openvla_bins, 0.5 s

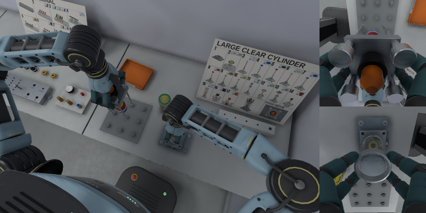R 65 93 745, 5 38 93, -35 88 -34, 41, tips 19 -28 130, 19 29 131, -19 29 131, -19 -29 131. L -151 -43 608, 5 37 93, 35 -88 34, 69, tips 18 42 131, 19 -43 131, -19 -43 131, -19 42 131. Base. Camera 886, -5 -38 -93

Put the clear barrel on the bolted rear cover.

129 128 129 128 128 128 60 128 128 128 128 128 128 128 128 128 128 128 128 128 128 128 128 128 128 123 128 128 128 128 128 128 128 128 128 128 128 128 128 128 128
